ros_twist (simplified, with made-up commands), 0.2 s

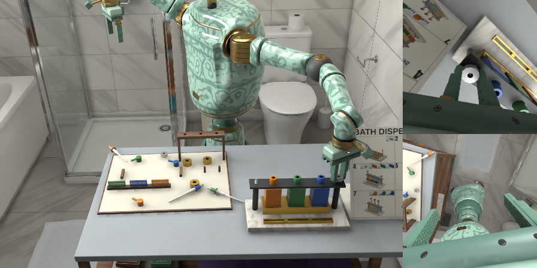R 442 -119 419, 0 0 -100, 0 -100 0, 110. L 52 791 147, -1 0 -100, 100 -4 -1, 25. Base. Camera 946 1614 1032, -38 -76 -53, -88 47 -3

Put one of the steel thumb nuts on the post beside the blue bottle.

right_twist: {linear: {x: 0.000, y: 0.000, z: 0.000}, angular: {x: 0.00, y: 0.00, z: 0.00}}
right_gripper: {position: 0.110}
left_twist: {linear: {x: -0.001, y: 0.005, z: -0.001}, angular: {x: 0.00, y: -0.04, z: -2.17}}
left_gripper: {position: 0.020}
cmd_vel: {linear: {x: 0.000, y: 0.000}, angular: {z: 0.00}}
